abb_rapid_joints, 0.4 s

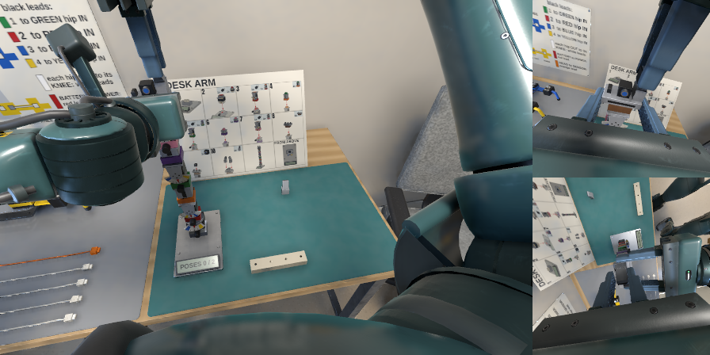R joints 129 17 -109 72 -53 97 -20, 488 -83 428, 0 -1 -100, -94 33 0, 22. L joints 102 16 -96 120 23 -82 97, 490 -63 374, 91 -32 -26, -32 -95 2, 57. Torso joints 371. Base. Head -30 45. Camera 100 -41 560, 61 -35 -71, -50 -87 0
T_ROB_R: MoveAbsJ [129.3,17.0,-109.1,72.0,-53.2,96.7,-19.7], vmax, fine, tool0;
T_ROB_R: g_MoveTo 22.1;
T_ROB_L: MoveAbsJ [102.0,16.4,-95.6,120.4,23.4,-82.0,97.2], vmax, fine, tool0;
T_ROB_L: g_MoveTo 57.2;
Set_torso [371.4];
Set_base [0.0,0.0,0.0];
Set_head [-29.9,45.0];

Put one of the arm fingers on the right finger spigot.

T_ROB_R: MoveAbsJ [129.6,16.7,-108.8,71.2,-53.0,97.4,-20.0], vmax, fine, tool0;
T_ROB_R: g_MoveTo 31.9;
T_ROB_L: MoveAbsJ [101.9,16.5,-95.6,120.5,23.3,-82.0,97.4], vmax, fine, tool0;
T_ROB_L: g_MoveTo 47.2;
Set_base [-0.1,-0.1,0.0];
Set_head [-29.8,45.0];
